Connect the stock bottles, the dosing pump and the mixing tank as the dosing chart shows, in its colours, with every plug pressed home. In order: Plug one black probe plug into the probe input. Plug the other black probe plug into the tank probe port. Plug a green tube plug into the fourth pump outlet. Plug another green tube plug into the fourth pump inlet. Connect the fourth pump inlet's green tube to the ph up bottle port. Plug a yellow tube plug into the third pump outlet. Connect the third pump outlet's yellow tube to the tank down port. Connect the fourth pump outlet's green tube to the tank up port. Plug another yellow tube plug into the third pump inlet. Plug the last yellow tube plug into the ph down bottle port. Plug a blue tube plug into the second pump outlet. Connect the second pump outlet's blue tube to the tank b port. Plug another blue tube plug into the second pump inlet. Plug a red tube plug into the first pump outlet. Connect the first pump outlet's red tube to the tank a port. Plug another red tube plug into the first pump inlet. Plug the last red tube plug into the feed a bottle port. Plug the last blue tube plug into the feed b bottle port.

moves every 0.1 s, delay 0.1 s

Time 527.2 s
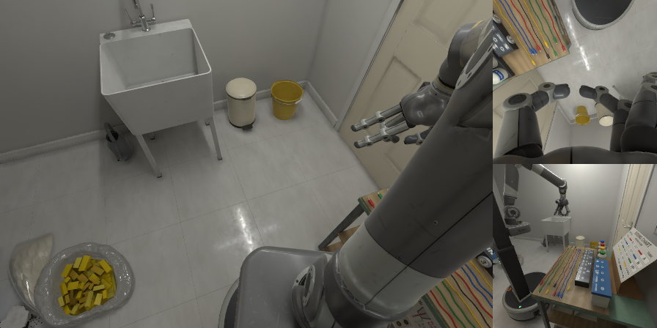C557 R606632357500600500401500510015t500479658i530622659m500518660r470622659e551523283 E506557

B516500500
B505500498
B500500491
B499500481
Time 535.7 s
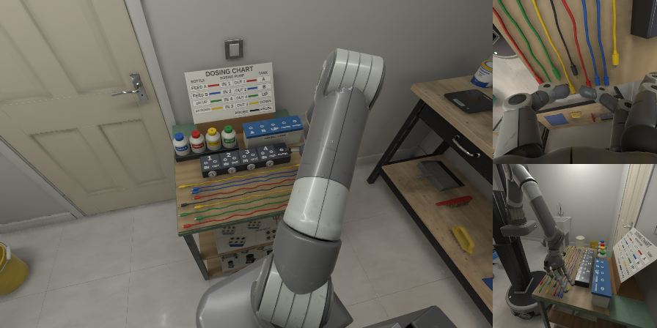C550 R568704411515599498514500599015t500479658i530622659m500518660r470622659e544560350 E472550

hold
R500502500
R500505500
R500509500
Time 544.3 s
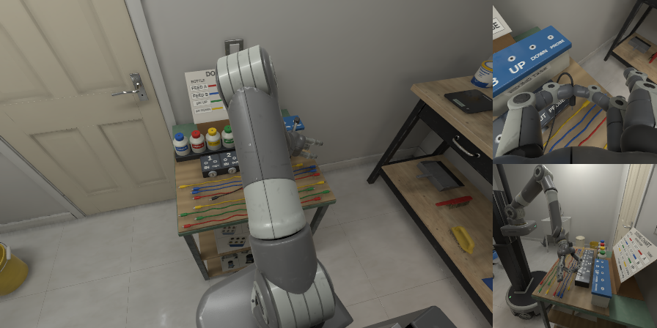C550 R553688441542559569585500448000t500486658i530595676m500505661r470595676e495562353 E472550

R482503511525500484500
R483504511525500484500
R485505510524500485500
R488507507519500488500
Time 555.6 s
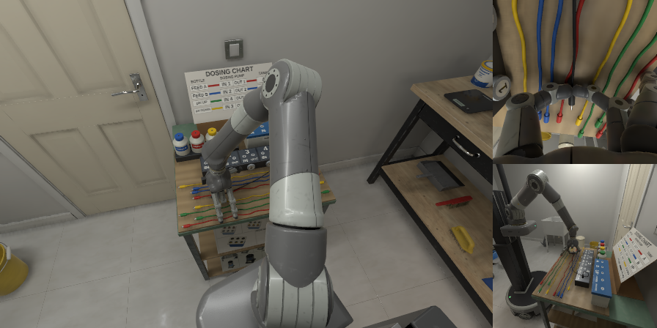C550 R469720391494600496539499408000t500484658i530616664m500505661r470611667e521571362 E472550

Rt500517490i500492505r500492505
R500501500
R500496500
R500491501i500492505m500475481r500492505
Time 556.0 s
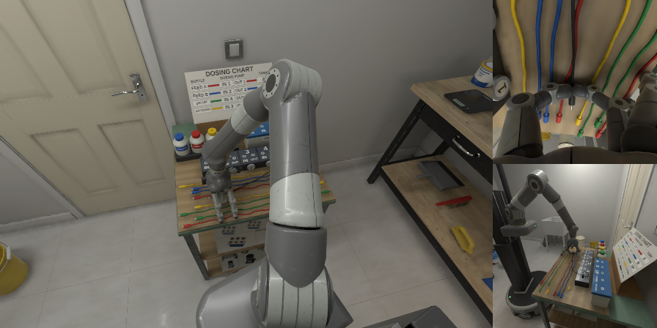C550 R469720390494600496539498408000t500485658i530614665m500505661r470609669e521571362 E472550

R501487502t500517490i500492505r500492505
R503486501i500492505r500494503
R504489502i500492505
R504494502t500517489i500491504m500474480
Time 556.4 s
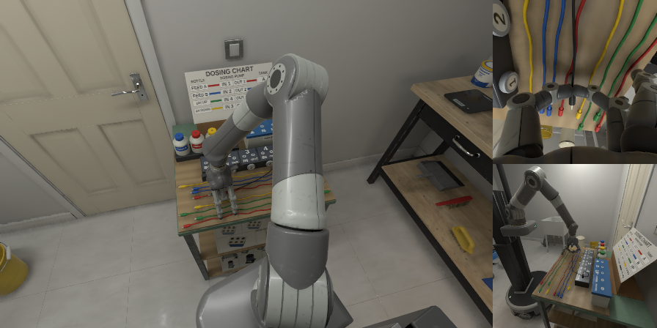C550 R470714391494600497539500408000t500485658i530604672m500505661r470599675e523567360 E472550

Ri500492504r500497501
hold
Rr500497501
hold
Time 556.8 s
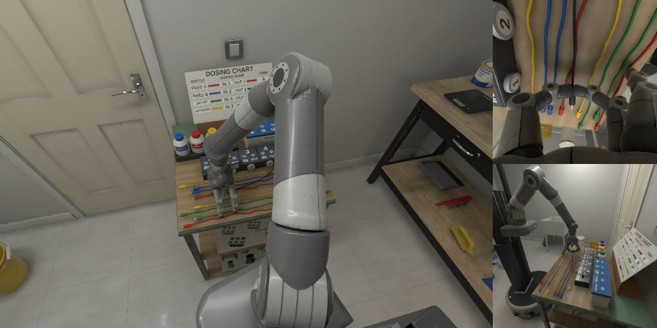C550 R471714391494600497539500408000t500485658i530595676m500505661r470596676e525566359 E472550

R500499501
R502497502501500499500
R505493505502500496500
R511482512504500491500
R519470521506500485500
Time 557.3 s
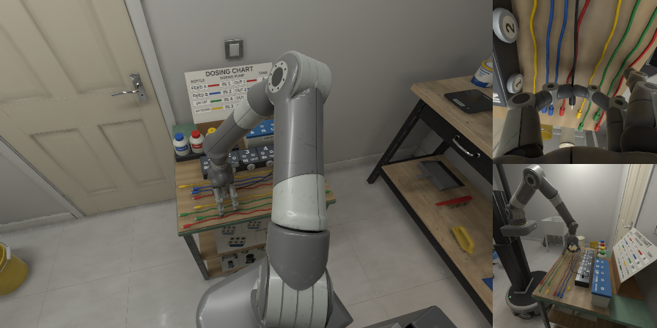C550 R472711393498600499539500408000t500485658i530595676m500505661r470595676e521562357 E472550

R528458531509500479500
R534450538511499473500
R537446541512498470500
R538447542514496470500
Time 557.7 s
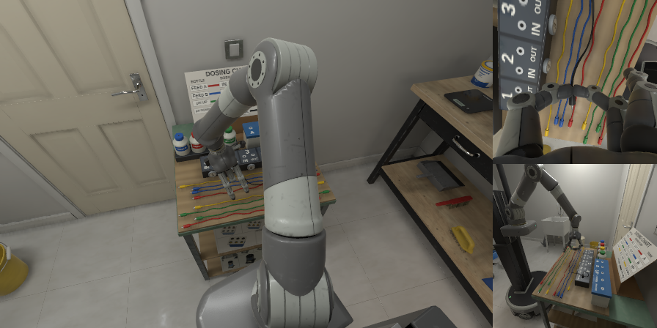C550 R486692408530594513540500408000t500485658i530595676m500505661r470595676e508553348 E472550

R540455543515492470500
R540466543516490470500e475506499
R541480543518488470500e476515507
R542492542519486471500e475523513
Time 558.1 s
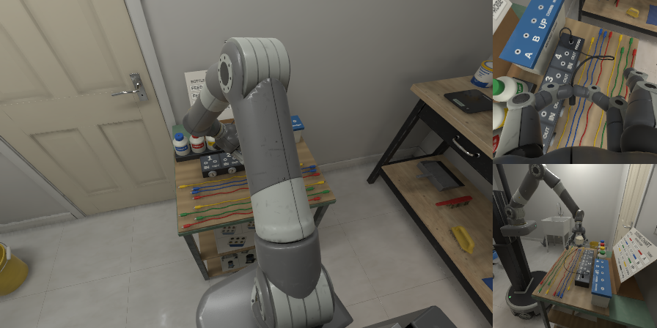C550 R505674427563568537551500414000t500485658i530595676m500505661r470595676e498554347 E472550

R541500541520485473500e475532519
R541503542522485474500e477542524
R542504542523484476500e482551527
R542505542522484478500e490556528
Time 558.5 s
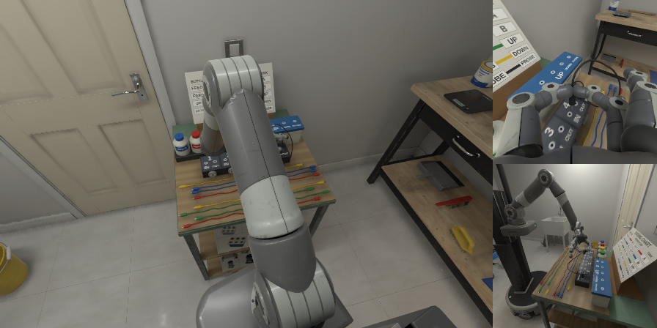C550 R521672444572531563566500425000t500485658i530595676m500505661r470595676e491566354 E472550

R543504542519484483500
R543503542515484488500
R544502542509484494500
R544502541504484497500
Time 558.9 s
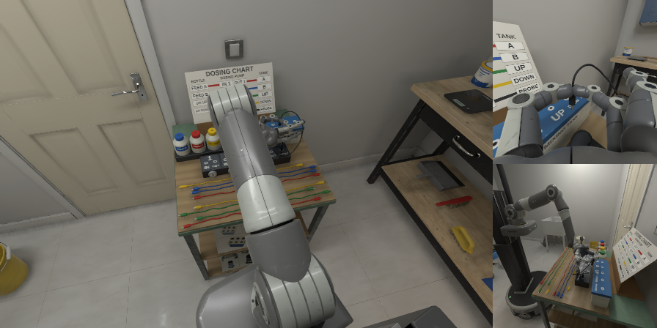C550 R540673463558494581581500441000t500485658i530595676m500505661r470595676e491588365 E472550

R540501537501486499500
R534503531500488500500
R524505522499491500500
R515508512499494500500
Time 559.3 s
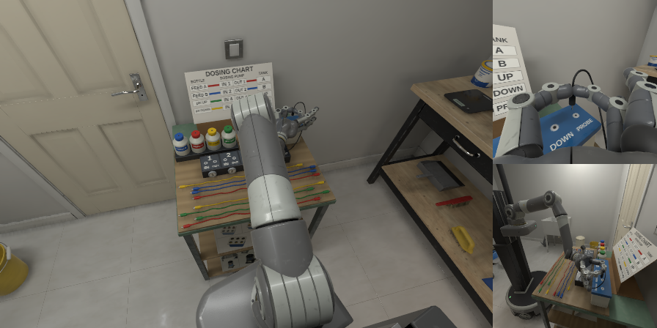C550 R556673480541489590591500459000t500485658i530595676m500505661r470595676e504597371 E472550

R506509505
R502510501
R501506500
R501503500
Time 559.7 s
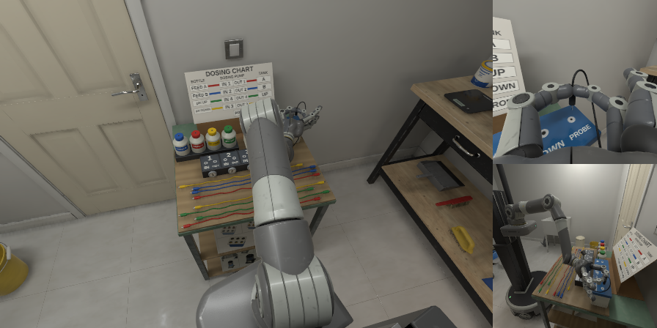C550 R560677483536489593593500464000t500485658i530595676m500505661r470595676e508601372 E472550

hold
hold
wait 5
R499501499
R499502499
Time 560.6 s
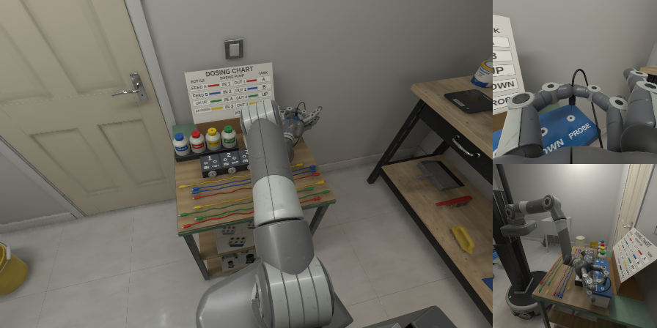C550 R560678483536489593593500464000t500485658i530595676m500505661r470595676e509602373 E472550

R499504499
R499506500
R500508500
R500507500
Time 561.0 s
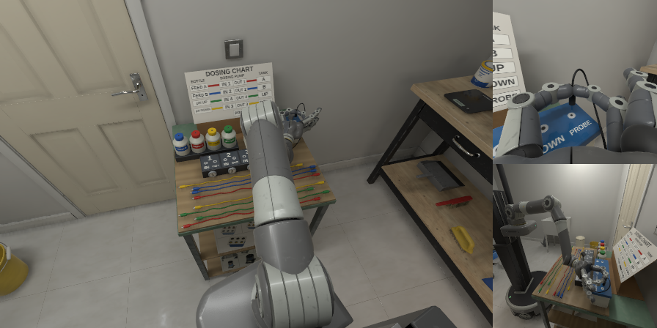C550 R560680483536489593593500464000t500485658i530595676m500505661r470595676e509604373 E472550

R500506500
R500506500
R500506500
R500505500
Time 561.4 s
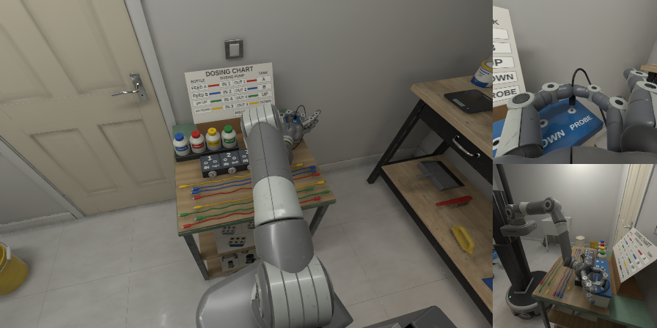C550 R560682483536489593593500464000t500485658i530595676m500505661r470595676e509606373 E472550

R499503499
R499502498
R499502496
R499503495
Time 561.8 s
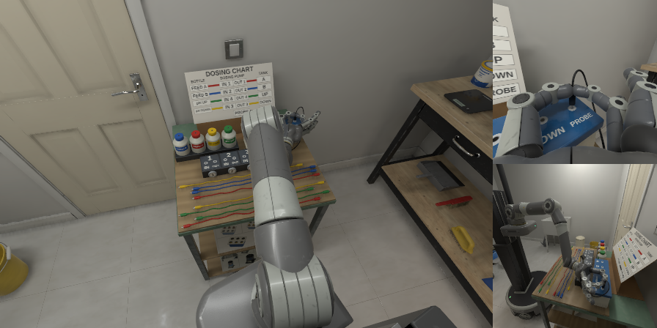C550 R560684482536489593593500464000t500485659i530595676m500505661r470595676e509607373 E472550

R499504495
R499506496
R499507497
R499508496
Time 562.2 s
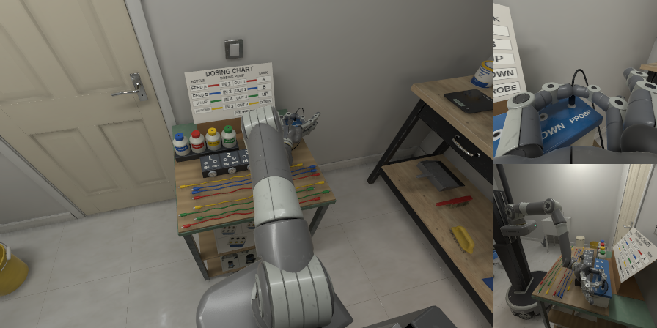C550 R559684482536488592593500464000t500485659i530595676m500505662r470595676e509608373 E472550

R498510496
R498510496
R499508496
hold
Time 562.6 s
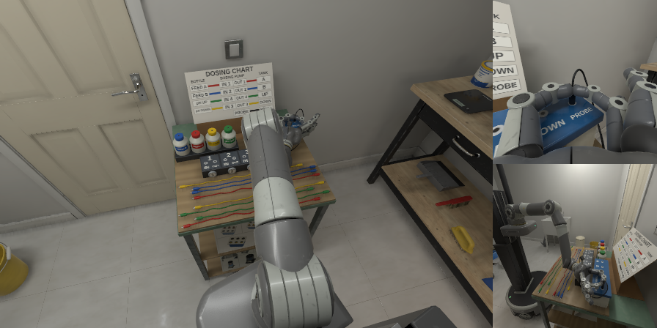C550 R559686481536488592593500463000t500485659i530595676m500505662r470595676e509609374 E472550

R499505497
R499504497
R499504498
R500503498
hold
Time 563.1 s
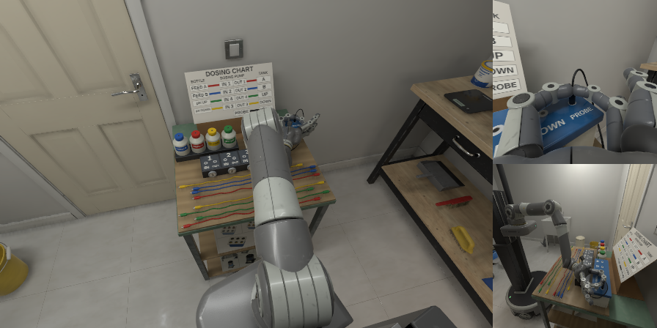C550 R559686481536488592593500463000t500485659i530595676m500505662r470595676e509609374 E472550

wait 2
Rt500518489
R499502498t500513492i500508496m500482486r500508496
Rt500502497i500517491m500499494r500520489
Rt500495500i500527483m500511498r500522487
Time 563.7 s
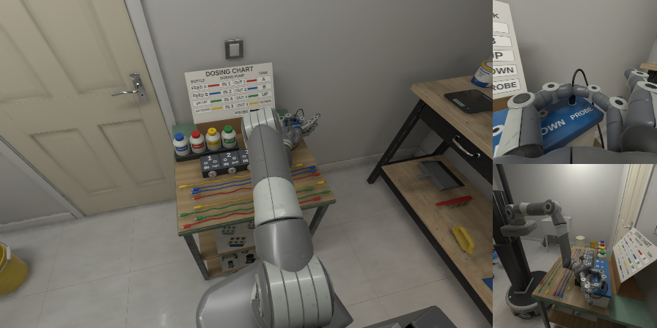C550 R559686481536489592593500463000t500485659i530598675m500505662r470598674e509609374 E472550

R499502496t500494500i500522484m500513498r500520487
R498500494t500493500i500513490m500513500r500514489
R496498489t500495499i500506495m500506500r500508493
R494496484t500498499
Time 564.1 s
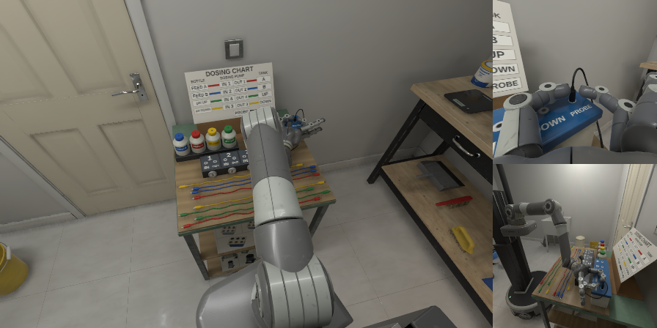C550 R559686479536490593593500463015t500480659i530623658m500518660r470622659e509608373 E472550

R491495480499500500500t500501499m500499500
R488495478498501501500
R481496476495503502500t500501500
R473497474491505503500
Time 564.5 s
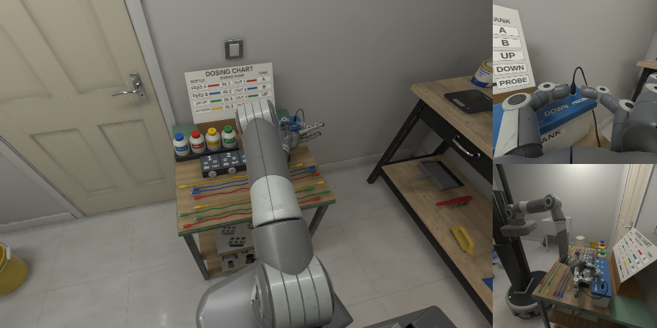C550 R553684469538494592592500462015t500480658i530625657m500518660r470624657e504598371 E472550

R464497470487508506500
R458497465484510508500
R454497463482511509500
R453497462482512510500
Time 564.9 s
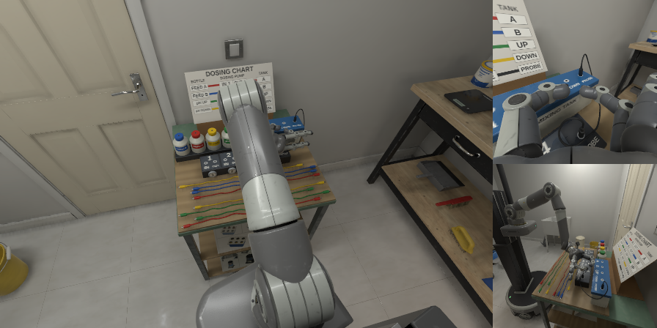C550 R535683454549519585587500450015t500480658i530625657m500518660r470625657e494577362 E472550

R453498462482512511500
R453498462482512511500e492462472
R453498462482512512500e498467475
R452498462483512513500e501472478
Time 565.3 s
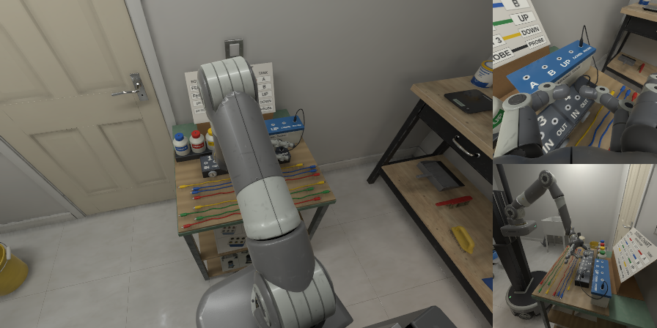C550 R518683438556544570578498438015t500480658i530625657m500518660r470625657e489564352 E472550

R452498463484512514500
R453498463484512515500
R454498463485512515500
R454498463485512516500
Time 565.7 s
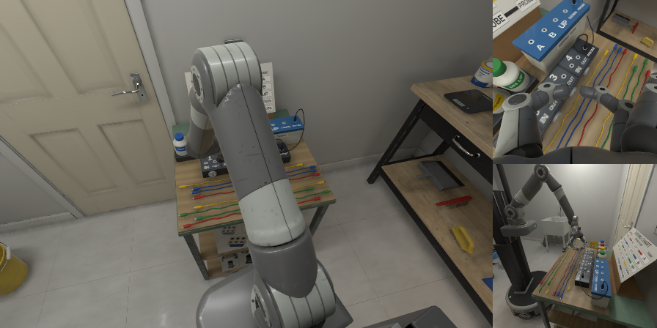C550 R494683419554572544565498424015t500480658i530625657m500518660r470625657e490552342 E472550

R454499463486512516500e513491496
R455499464487512517500
R455499464487512518500
R455499463488511518500
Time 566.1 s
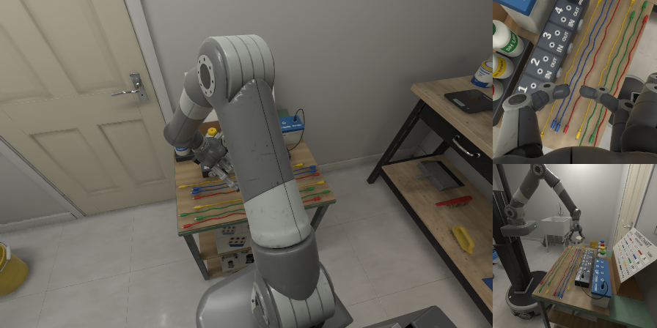C550 R474683402539590520551497414015t500480658i530625657m500518660r470625657e495548340 E472550

R455499463489512519500e520497504
R455500462489512519500e532503513
R456502463490512519500e538509520
R457506463491512520500e540515523
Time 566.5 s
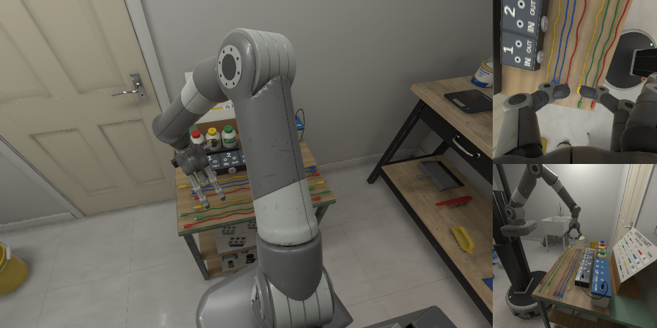C550 R456683386518598504539496408015t500480658i530625657m500518660r470625657e502547342 E472550

R459516465492511519500e537525528
R463527469493510518500e524528527
R472536477495508514500e507526522
R481541484497505509500e496525519
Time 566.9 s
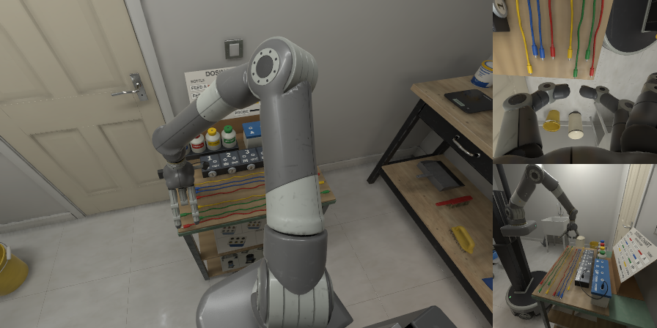C550 R439692371493599493525495403015t500480658i530625657m500518660r470625657e514556352 E472550

R490540492499503506500e492524517
R497535498
R500523500
R500512501
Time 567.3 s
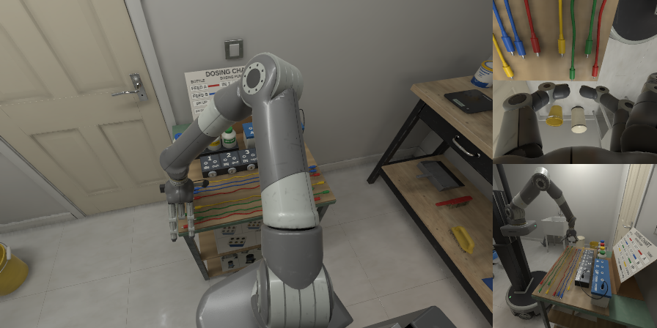C550 R435708368486599492522495403015t500480658i530625657m500518660r470625657e510566359 E472550

R500505501
hold
hold
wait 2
R501501501
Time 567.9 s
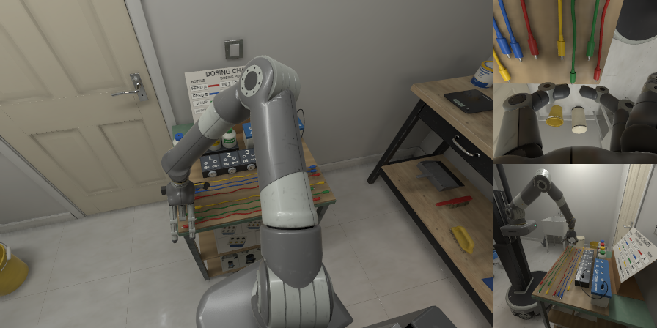C550 R435710368486599492521495402015t500480658i530625657m500518660r470625657e510568360 E472550

R503503502
R506508502
R507513502
R507516502499499500500
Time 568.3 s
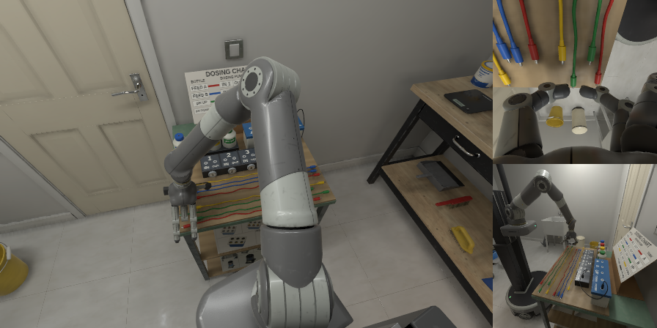C550 R437714369486599492521495402015t500480658i530625657m500518660r470625657e510570361 E472550

R506516502
R504514502
R501510501t500504500m500496500
R499506500
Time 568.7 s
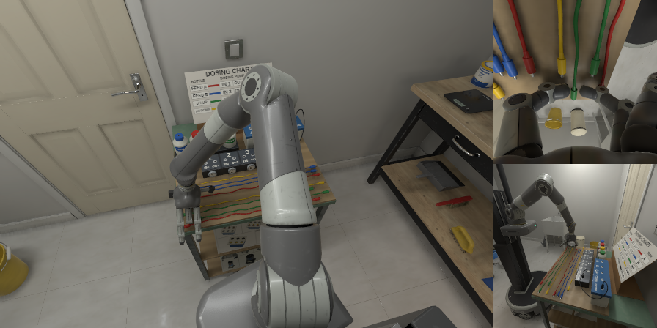C550 R439719370486599491522494403015t500480658i530625657m500518660r470625657e510574363 E472550

Rt500504500m500496500
Rt500504500m500496500
R501500500t500504500m500496500
Rm500496500
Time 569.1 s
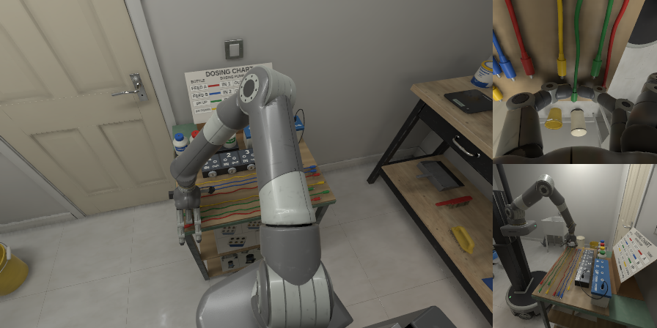C550 R439720370486599491522494403005t500484658i530625657m500513660r470625657e509575364 E472550

Rt500504500m500496500
Rt500502499m500496498r500499501
Rt500507495i500497503m500487492r500495504
Rt500511493i500492507m500483489r500493506
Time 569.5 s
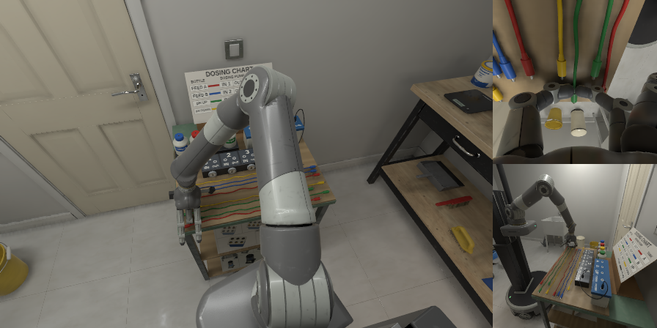C550 R439720370486599491522494403000t500487658i530625657m500510660r470624657e509575364 E472550

Rt500508495i500491508m500488493r500492506
Rt500506497i500491507m500490495r500492506
Rt500506496i500491507r500492506
R500501500i500492505m500489494r500492505
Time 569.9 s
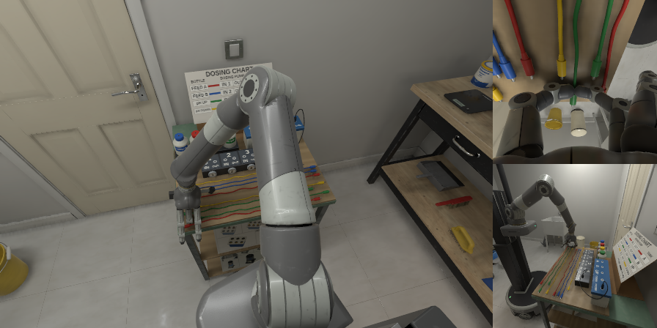C550 R439720370486599491522494403000t500487657i530615666m500509659r470615664e509575364 E472550

Rt500507496i500493505r500492505
Rr500492505
Ri500495503r500492505
Ri500499500r500492504
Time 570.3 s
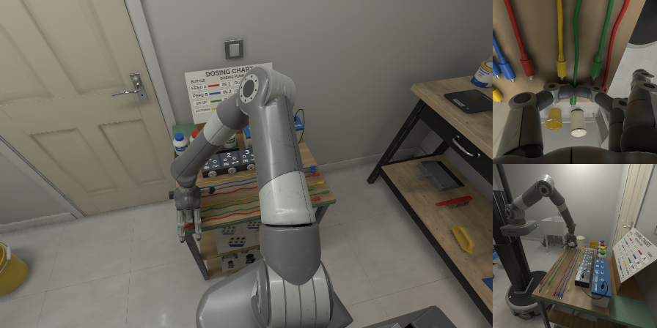C550 R439721370486599491522494403000t500487658i530607671m500509659r470605671e509575364 E472550

Rr500491504
R500498499i500498501r500493504
R500496499i500495503
R499492500
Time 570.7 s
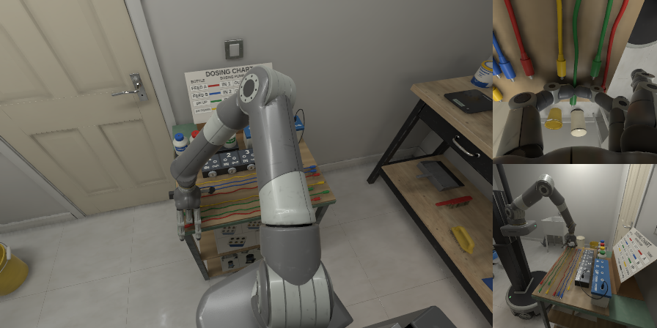C550 R439720370486599491522494403000t500487658i530604673m500509659r470596676e509574363 E472550

R498488500
R493487498
R487488497
R484492497
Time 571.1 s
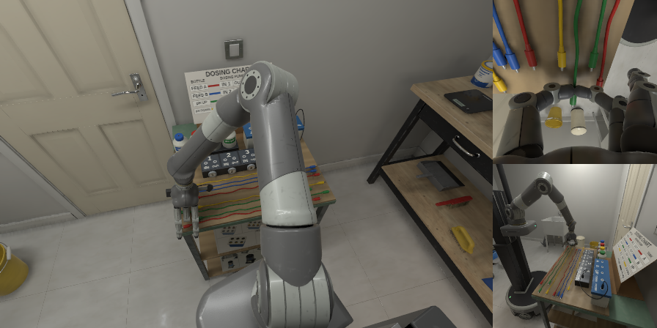C550 R437715369486599491522494403000t500487658i530601674m500509659r470595677e510572362 E472550

R486497497
R491499498
R496500499
hold
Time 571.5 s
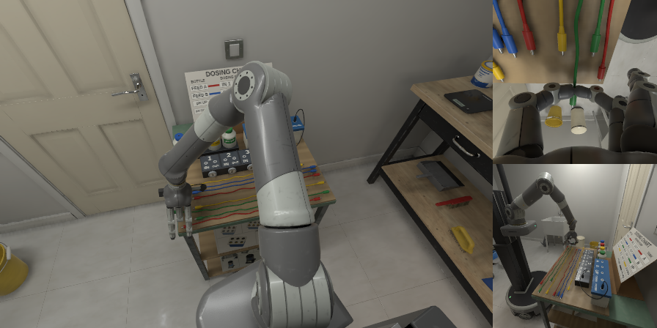C550 R432714368486599491522494403000t500487658i530601674m500509659r470595677e506572362 E472550

R500500500
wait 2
R502496502500500499500
R505491505501499497500
R513480511502496493500
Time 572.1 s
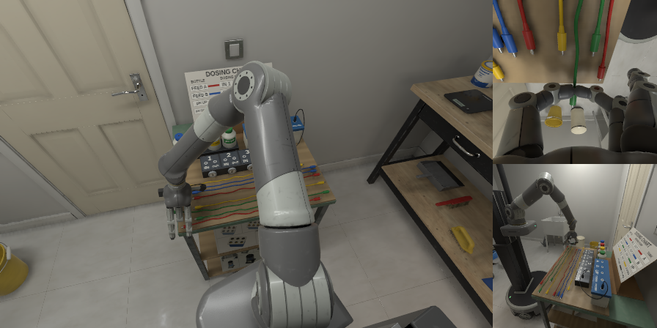C550 R432713368486599491522494403000t500487658i530601674m500509659r470595677e506571361 E472550

R522469518504494488500
R533461528506492483500m500488493
R540459533507490479500t500509495m500486492
R543465536508489478500t500511494m500483490
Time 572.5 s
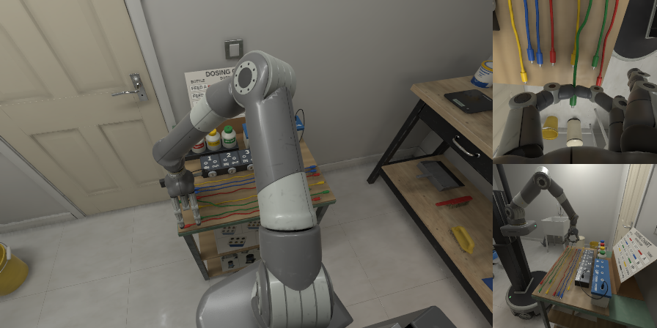C550 R444698379507600498532496405000t500487658i530601674m500509659r470595677e506560354 E472550

R544474537510489477500t500512493m500481488e487489488
R545485538511489476500t500514491m500478485e483497494
R546495538512490477500t500515490m500476483e481503498
R546500537514490478500e481507500
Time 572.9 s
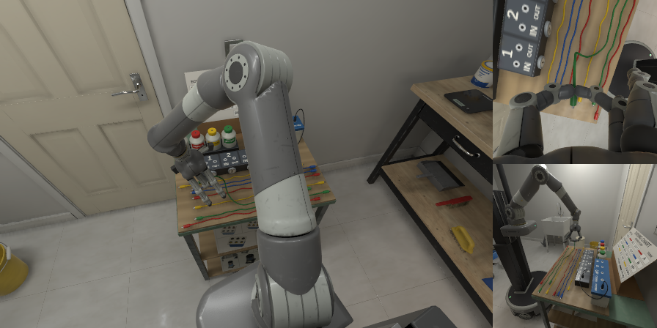C550 R465689395538591516546496411000t500488658i530601674m500509660r470595677e500557351 E472550

R546501537515489478500e481509502
R546501537515489479500e482511504
R546502537516489480500e484515506
R547503536517489480500e485519508
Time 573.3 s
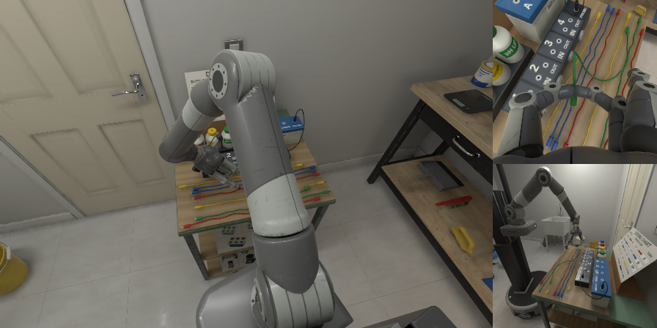C550 R486689412559570541558498419000t500488658i530601674m500509660r470595677e494562353 E472550

R547503536517489481500e486523511
R547503536518489482500e487527513
R548503537519489482500e489533516
R547503537519489483500e491539518
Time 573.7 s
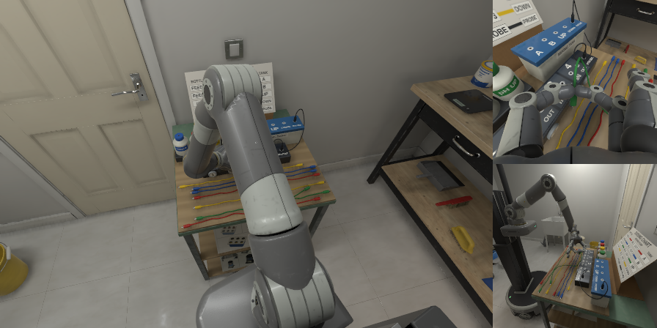C550 R504689426566543562569499427000t500488658i530601674m500509660r470595677e490570357 E472550

R546503536519489485500e494543518
R540504530517490487500e498543517
R532504524514492490500e499540514
R521506516509495493500
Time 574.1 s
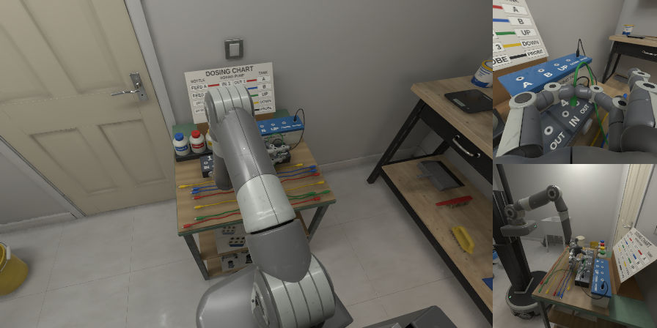C550 R523689442561510578579500438000t500488658i530601674m500509660r470595677e488587364 E472550

R511509508505497496500
R505509503
R502508501
R501505500
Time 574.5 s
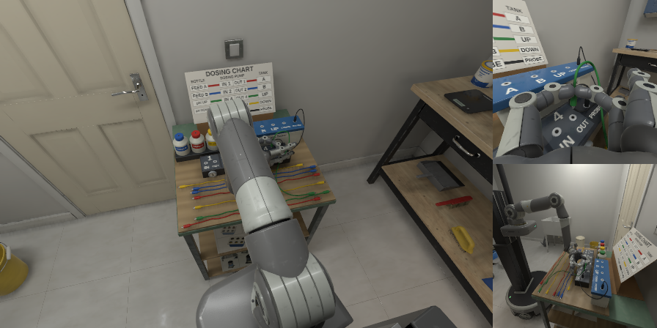C550 R529693447558498582582500442000t500488658i530601674m500509660r470595677e488597367 E472550

hold
R500501500
hold
hold
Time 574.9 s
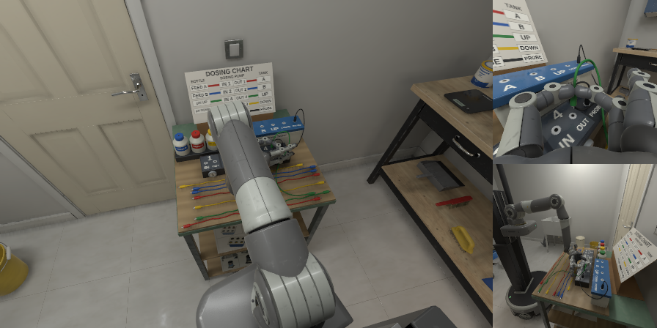C550 R529694447558498582582500442000t500488658i530601674m500509660r470595677e488599367 E472550

hold
hold
hold
hold
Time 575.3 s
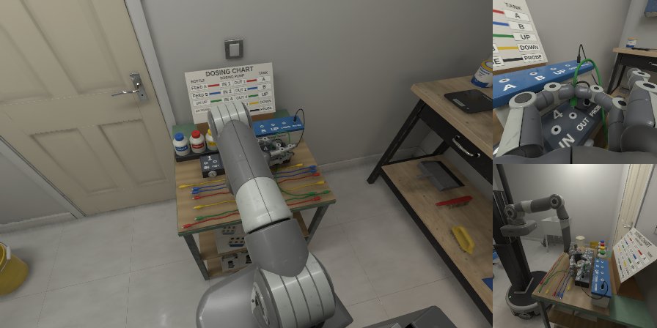C550 R529694447558499582582500442000t500488658i530601674m500509660r470595677e488599367 E472550

hold
R500502500501500500500
R501504500
R501506500
R500507500
